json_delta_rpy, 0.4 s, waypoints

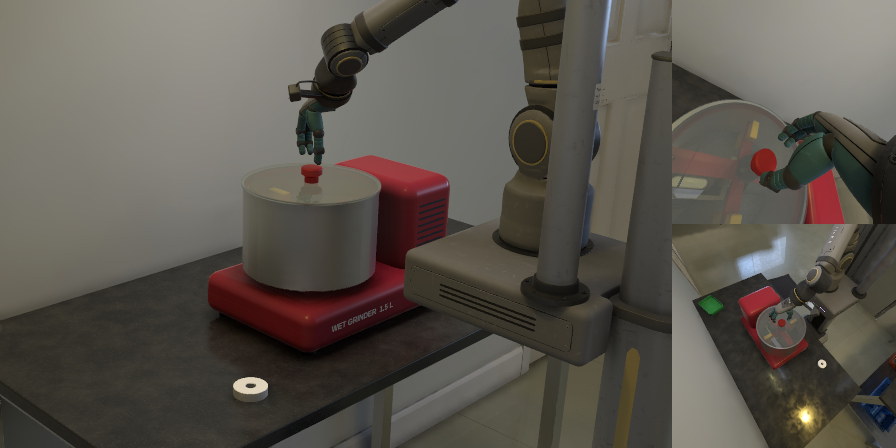R 457 96 298, -1 -1 -100, 90 -45 0, 48, tips 13 10 105, 20 70 106, 5 70 105. Base. Camera -670 1234 731, 65 -69 -33, -72 -69 4

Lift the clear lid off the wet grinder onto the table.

{"arm": {"position": {"x": 0.1, "y": -0.3, "z": -28.8}, "rotation": {"roll": 0.1, "pitch": -0.1, "yaw": 0.0}, "thumb": {"thumb_x": 0.1, "thumb_y": -1.1, "thumb_z": 0.0}, "index": {"index_x": 0.0, "index_y": -1.3, "index_z": 0.0}, "middle": {"middle_x": 0.0, "middle_y": -1.0, "middle_z": 0.0}}}
